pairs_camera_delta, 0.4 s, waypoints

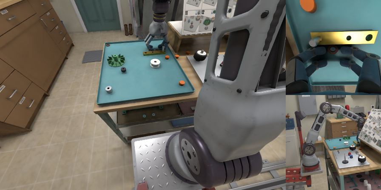R 80 -280 587, 0 58 81, -99 13 -9, 33, tips 18 -25 130, 18 24 130, -18 24 130, -18 -24 130. Base. Camera 317, 0 -58 -81

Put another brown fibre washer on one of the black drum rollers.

position x=+0 y=+1 z=+1 rotation rx=+0.1 ry=-0.2 rz=-0.2 grip=-5 thumb thumb_x=+0 thumb_y=+4 thumb_z=+0 index index_x=+0 index_y=-2 index_z=+0 middle middle_x=+0 middle_y=-3 middle_z=+1 ring ring_x=+0 ring_y=+2 ring_z=+1 | base forward=+0 left=+0 turn_left=+0.0
